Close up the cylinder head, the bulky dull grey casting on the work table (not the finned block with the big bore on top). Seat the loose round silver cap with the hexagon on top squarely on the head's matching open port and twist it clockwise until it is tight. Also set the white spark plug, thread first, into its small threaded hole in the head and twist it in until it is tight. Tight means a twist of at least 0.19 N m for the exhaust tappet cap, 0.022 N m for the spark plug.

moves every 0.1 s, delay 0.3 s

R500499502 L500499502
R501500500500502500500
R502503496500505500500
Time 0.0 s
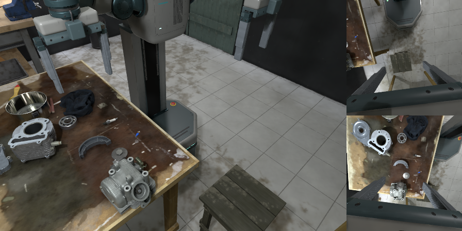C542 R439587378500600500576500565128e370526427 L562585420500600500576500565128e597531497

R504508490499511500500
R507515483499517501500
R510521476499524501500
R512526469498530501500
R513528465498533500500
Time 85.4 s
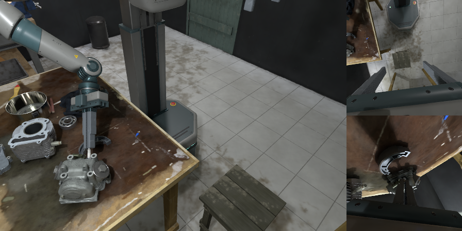C542 R431643366507561421589460477004e365543421 L562549420500600500576500565128e597495497

R500499501497472536500
R500499501496463548500
R500499501495461552500
R500498502495460553500
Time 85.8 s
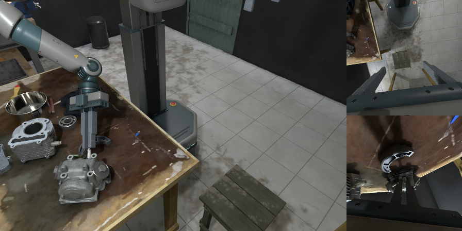C542 R431642366507561421597478492012e365542421 L562549420500600500576500565128e597495497

R500498502495460553500
R500498502496460553500
R500499501496460553500
R500499501496460553500
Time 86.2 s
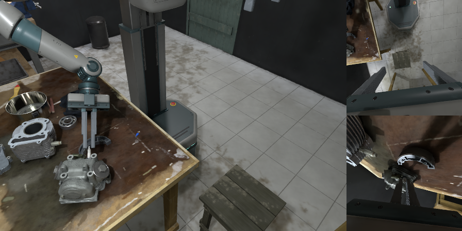C542 R431642366507560421584540538012e365542421 L562549420500600500576500565128e597495497

R500499501495459553500
R500499501495459553500
R500499501495460553500
R500499502495460553500
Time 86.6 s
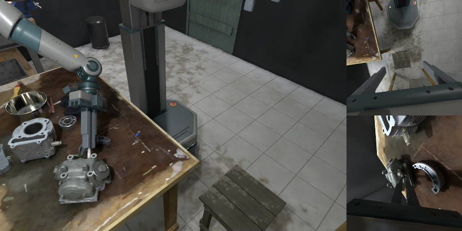C542 R431642366507561421518577561012e365542421 L562549420500600500576500565128e597495497

R500499502495460553500
R500498501496460553500
R500498501496460553500
R501498501496460553500
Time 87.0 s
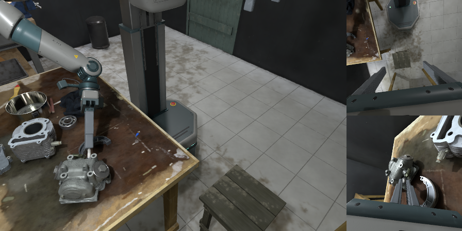C542 R431643366507560421450571550012e365543421 L562549420500600500576500565128e597495497

R501498501495459553500
R501499501495459553500
R500499501495459553500
R500499501496460553500
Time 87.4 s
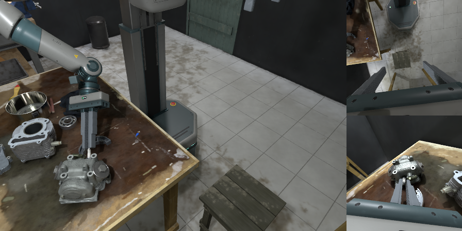C542 R431642366507561421401514503012e365543421 L562549420500600500576500565128e597495497

R500498501496462550488
R500498502497474534500
R500498502499489513500
R500498501501510486500
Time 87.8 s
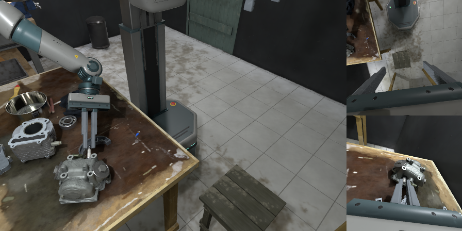C542 R431643366507561421422454458005e365543421 L562549420500600500576500565128e597495497

R500498501503526465500
R500498501503537452500
R500498501504540448500
R500498501504540448500
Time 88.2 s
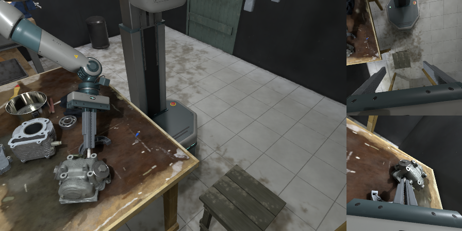C542 R431643366507561421419457460004e365542421 L562549420500600500576500565128e597495497

R500498501504540447500
R500498501504541447500
R500498501504541447500
R500498501504540447500
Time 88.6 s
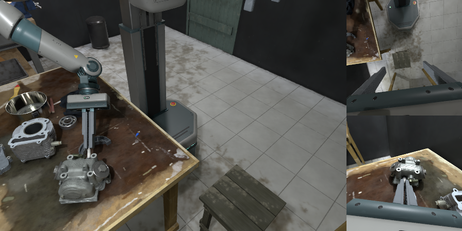C542 R431643366507560421402518505004e365543421 L562549420500600500576500565128e597495497

R500498501504540447500
R500498501504540447500
R500498501504541447500
R500498501504540447500
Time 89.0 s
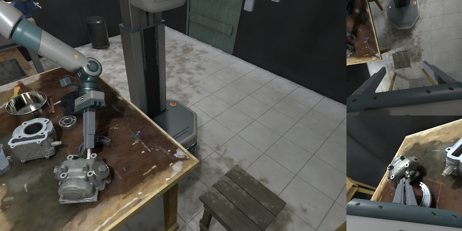C542 R431643366507560421445569547004e365543421 L562549420500600500576500565128e597495497

R500498501504540447500
R500498501504540447500
R500498501505540447500
R500498501505540447500
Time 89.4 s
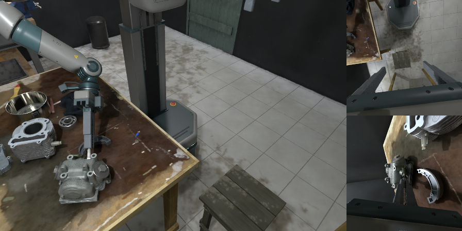C542 R431643366507560421513578561004e365543421 L562549420500600500576500565128e597495497

R500498501505540447500
R500498501504541447500
R500498501504541447500
R500498501504541447500
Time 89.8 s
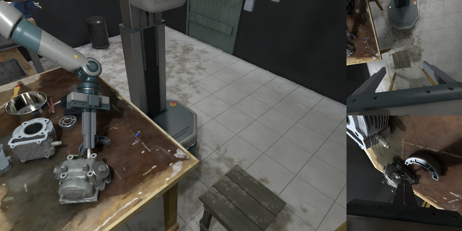C542 R431643366507561421586536536004e364543421 L562549420500600500576500565128e597495497

R500498501504538450500
R500498501503527465500
hold
R500498501500504495500
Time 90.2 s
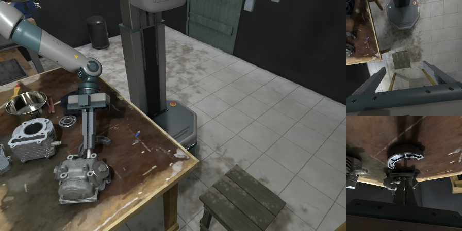C542 R431643366507561421598481494004e365543421 L562549420500600500576500565128e597495497

hold
hold
R500498501499499501510
R500498501499497504508
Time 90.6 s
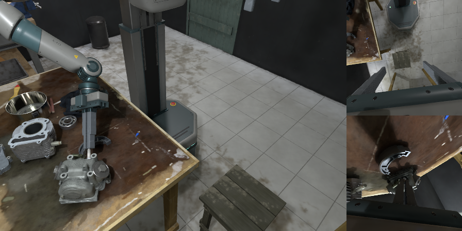C542 R431643366507561421589460477004e364543421 L562549420500600500576500565128e597495497

R500499501498485519500
R500499502497473536500
R500499501496464548500
R500499502496461552500
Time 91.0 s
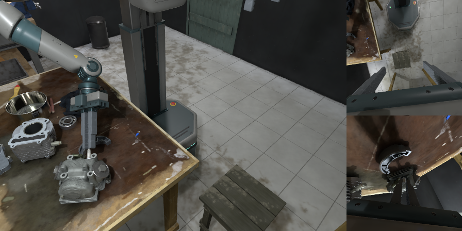C542 R431643365507560421592466482012e364543421 L562549420500600500576500565128e597495497

R500499501496460553500
R500498502496459553500
R500498501495459553500
R500498501495459553500
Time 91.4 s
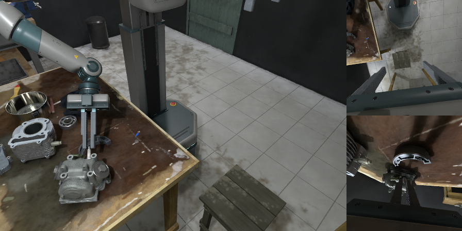C542 R431643365507561421596517521012e364543421 L562549420500600500576500565128e597495497

R500499501495460553500
R500499501495460553500
R500499502495460553500
R500499501496460553500
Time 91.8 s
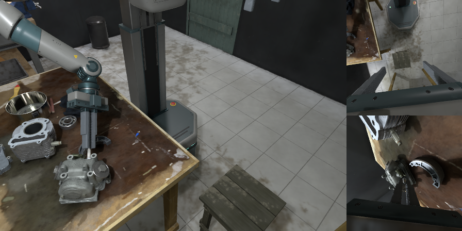C542 R431642365507561421537572558012e364543421 L562549420500600500576500565128e597495497

R500498501496460553500
R501498501496460553500
R500498502495459553500
R500499502495459553500
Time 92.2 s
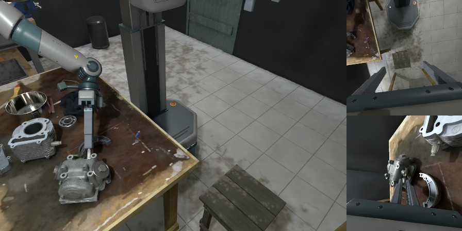C542 R431643365507561421459574553012e365543421 L562549420500600500576500565128e597495497

R500499501495459553500
R500499501495460553500
R501499501496460553500
R500498501496460553500
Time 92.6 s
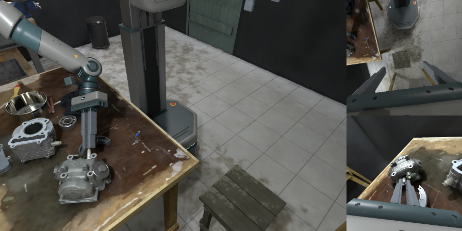C542 R431643366507561421409537520012e365543421 L562549420500600500576500565128e597495497

R500498501496460553500
R500498501496462549487
R500499502497474534500
R500499501499489513500
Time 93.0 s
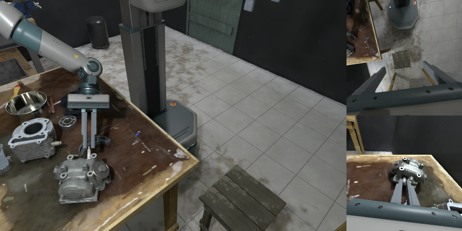C542 R431643365507561421412467467012e365543421 L562549420500600500576500565128e597495497

R500498501501510486500
R500498501503526465500
R500499501503536452500
R500499501504540448500
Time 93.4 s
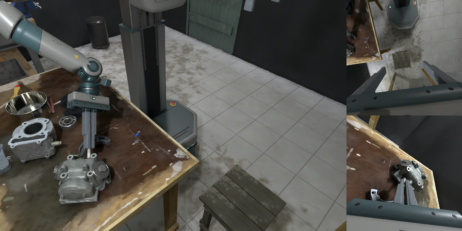C542 R431643365507561421429447453004e365543421 L562549420500600500576500565128e597495497

R500499501504540448500
R500499501504541447500
R500499501504540447500
R500499501505541447500
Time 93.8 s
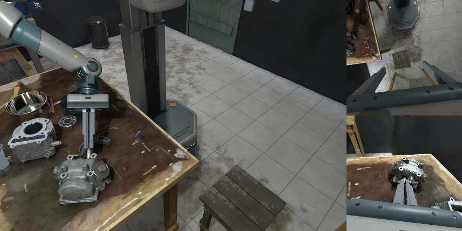C542 R431643365507561421400502493004e364543421 L562549420500600500576500565128e597495497

R500499501505540447500
R500499501505540447500
R501499501504540447500
R501499501504541447500
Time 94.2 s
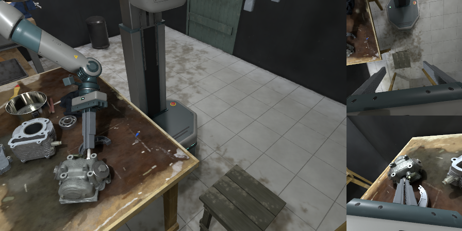C542 R431643365507561421429559539004e364543421 L562549420500600500576500565128e597495497

R501498501504541447500
R500498501505540447500
R500498501505540447500
R500498501504540447500
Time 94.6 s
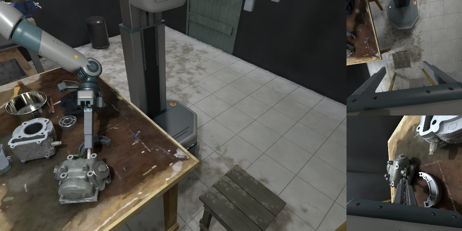C542 R431643365507560420503580560004e364544422 L562549420500600500576500565128e597495497

R500498500504540447500
R501498500504540447500
R500498500504540447500
R500498500504541447500
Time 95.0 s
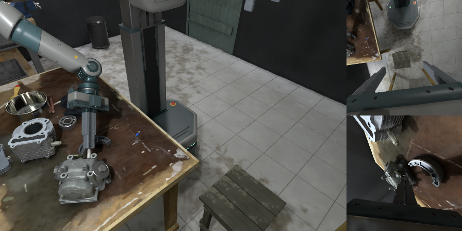C542 R431643365507561421574550545004e364543422 L562549420500600500576500565128e597495497

R500498500504540447500
R500498500504538450500
R500498500503526465500
R500498500501514482500
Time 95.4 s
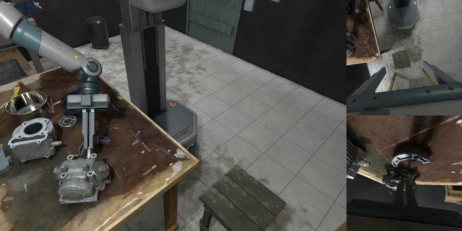C542 R431643365507561421600497507004e364544422 L562549420500600500576500565128e597495497

hold
hold
hold
R500498500499499502510
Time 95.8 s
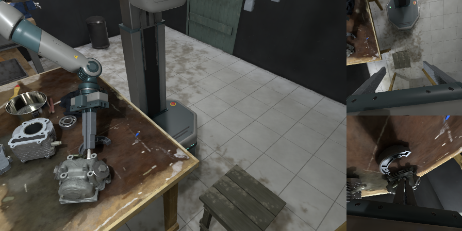C542 R431643365507561421589460477004e364544422 L562549420500600500576500565128e597495497

R500498500499496505508
R500498500498485520500
R499499502497473536500
R499499502496464548500
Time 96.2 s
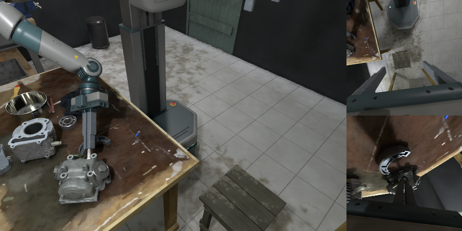C542 R431643365507560421589461478014e364544422 L562549420500600500576500565128e597495497

R500499502496460552500
R500498501496459553500
R500498501495459553500
R500498501495460553500
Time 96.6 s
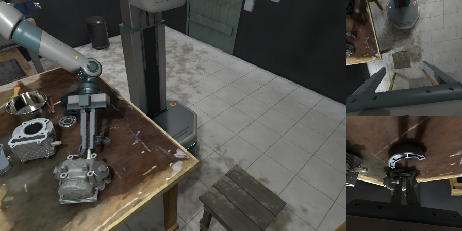C542 R431643365507561421598509516012e364543422 L562549420500600500576500565128e597495497

R500499502495460553500
R500499501495460553500
R500499501495460553500
R500499501495460553500
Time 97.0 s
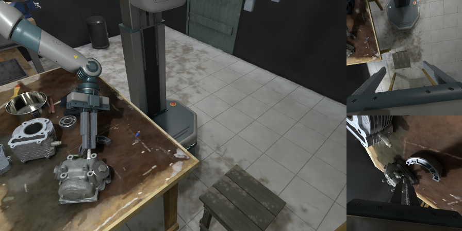C542 R431643365507560421564558550012e364543422 L562549420500600500576500565128e597495497

R500499502496460553500
R500499502496460553500
R500498501496460553500
R500498501495459553500
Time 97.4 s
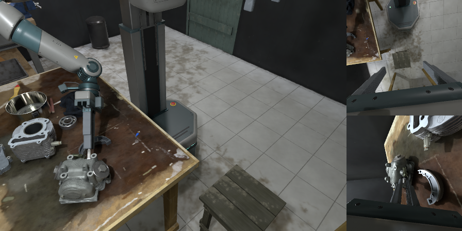C542 R431643365507560421478579558012e364544422 L562549420500600500576500565128e597495497

R500498501495459553500
R500499501495459553500
R500499501495460553500
R500499501496460553500
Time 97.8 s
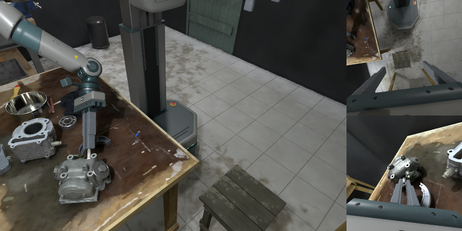C542 R431643365507561421414544526012e364543422 L562549420500600500576500565128e597495497

R500498501496460553500
R501498501496460553500
R501498502496462550487
R500499502497473534500
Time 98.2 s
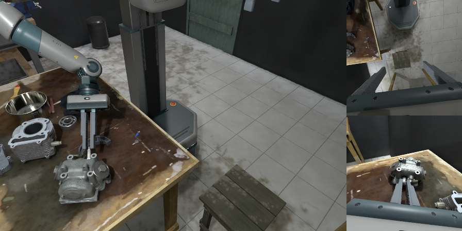C542 R431643365507561421402490484012e364543422 L562549420500600500576500565128e597495497

R500499501499489513500
R500499501501510486500
R500499501503527465500
R500499501504537452500
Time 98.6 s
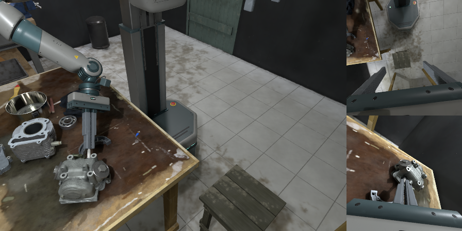C542 R431643365507561421434443451004e364543422 L562549420500600500576500565128e597495497

R500499501504540448500
R500499501504540448500
R500499501504540447500
R500499501504540447500
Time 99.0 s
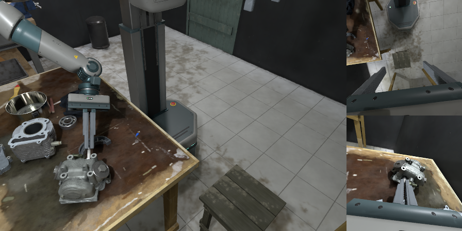C542 R431643365507561421403486481004e364543422 L562549420500600500576500565128e597495497

R500499501504540447500
R500499501505540447500
R501499501505540447500
R501499501505541447500
